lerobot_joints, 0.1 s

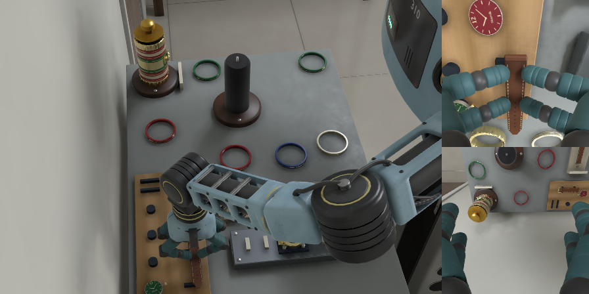R joints -55 142 84 91 -62 106 145, 452 -160 418, 0 0 -100, 0 100 0, 112, tips 19 -66 131, 19 66 131, -19 66 131, -19 -66 131. L joints 88 37 -115 85 -89 64 -130, 513 201 39, 0 0 -100, -100 -3 0, 9, tips 19 13 109, 19 -13 109, -19 -12 109, -19 12 109. Torso joints 766. Base. Camera 508 799 1057, -5 -64 -77, -99 10 -2
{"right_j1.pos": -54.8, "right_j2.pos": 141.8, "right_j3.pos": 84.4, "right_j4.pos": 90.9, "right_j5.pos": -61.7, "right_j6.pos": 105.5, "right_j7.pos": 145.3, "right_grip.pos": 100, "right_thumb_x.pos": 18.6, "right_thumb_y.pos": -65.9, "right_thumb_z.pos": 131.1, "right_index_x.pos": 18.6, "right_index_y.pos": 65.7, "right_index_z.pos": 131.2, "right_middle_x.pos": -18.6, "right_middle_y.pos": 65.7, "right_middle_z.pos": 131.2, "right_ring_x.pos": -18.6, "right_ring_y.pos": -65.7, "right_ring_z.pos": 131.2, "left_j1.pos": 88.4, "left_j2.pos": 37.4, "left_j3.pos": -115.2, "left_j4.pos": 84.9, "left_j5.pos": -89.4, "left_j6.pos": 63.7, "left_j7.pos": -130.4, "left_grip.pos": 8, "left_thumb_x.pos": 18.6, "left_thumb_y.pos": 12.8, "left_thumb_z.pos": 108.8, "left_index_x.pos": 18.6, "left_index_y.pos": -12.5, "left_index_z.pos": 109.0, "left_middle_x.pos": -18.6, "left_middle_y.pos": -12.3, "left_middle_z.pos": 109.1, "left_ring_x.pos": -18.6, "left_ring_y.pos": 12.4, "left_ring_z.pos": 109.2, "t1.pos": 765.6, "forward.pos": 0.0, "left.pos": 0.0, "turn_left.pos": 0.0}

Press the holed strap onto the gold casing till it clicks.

{"right_j1.pos": -54.9, "right_j2.pos": 141.6, "right_j3.pos": 84.3, "right_j4.pos": 91.2, "right_j5.pos": -61.8, "right_j6.pos": 105.3, "right_j7.pos": 145.4, "right_grip.pos": 100, "right_thumb_x.pos": 18.6, "right_thumb_y.pos": -65.8, "right_thumb_z.pos": 131.2, "right_index_x.pos": 18.6, "right_index_y.pos": 65.7, "right_index_z.pos": 131.2, "right_middle_x.pos": -18.6, "right_middle_y.pos": 65.7, "right_middle_z.pos": 131.2, "right_ring_x.pos": -18.6, "right_ring_y.pos": -65.7, "right_ring_z.pos": 131.2, "left_j1.pos": 94.1, "left_j2.pos": 44.9, "left_j3.pos": -117.7, "left_j4.pos": 101.9, "left_j5.pos": -92.5, "left_j6.pos": 65.9, "left_j7.pos": -103.7, "left_grip.pos": 0, "left_thumb_x.pos": 18.6, "left_thumb_y.pos": 8.4, "left_thumb_z.pos": 106.2, "left_index_x.pos": 18.6, "left_index_y.pos": -4.5, "left_index_z.pos": 104.0, "left_middle_x.pos": -18.6, "left_middle_y.pos": -4.3, "left_middle_z.pos": 103.1, "left_ring_x.pos": -18.6, "left_ring_y.pos": 4.4, "left_ring_z.pos": 103.2, "t1.pos": 767.3, "forward.pos": 0.0, "left.pos": -0.2, "turn_left.pos": 0.0}
